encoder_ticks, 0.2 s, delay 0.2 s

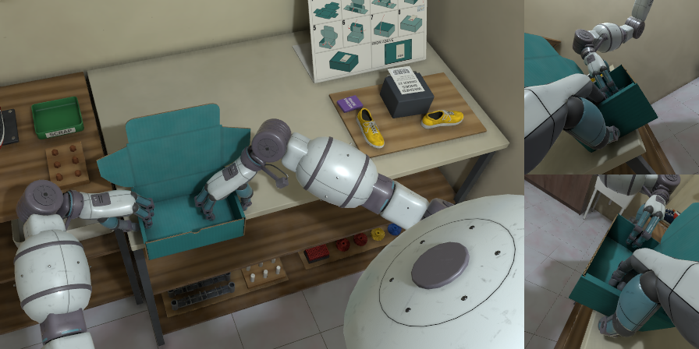R joints 72 25 -53 90 72 -74 -38, 706 33 824, 0 -3 -100, 9 100 -3, 66, tips 21 15 153, 30 101 155, 6 102 155. L joints 55 29 -9 76 92 -96 -78, 722 257 840, 1 -41 -91, 0 91 -41, 10, tips 21 -44 153, 30 -74 154, 7 -76 154. Torso joints 465. Base. Camera -12 283 1995, 54 -26 -80, -35 -94 7
2864,2327,1440,3069,2867,1211,1617,66,21,15,153,30,101,155,6,102,155,2669,2379,1950,2913,3093,961,1159,10,21,-44,153,30,-74,154,7,-76,154,465,0,0,2048

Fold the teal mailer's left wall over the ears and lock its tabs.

2866,2323,1431,3062,2854,1208,1621,70,21,15,153,29,108,155,6,101,155,2661,2344,2015,2820,3205,930,1091,13,21,-44,152,30,-77,153,6,-78,153,464,0,0,2048
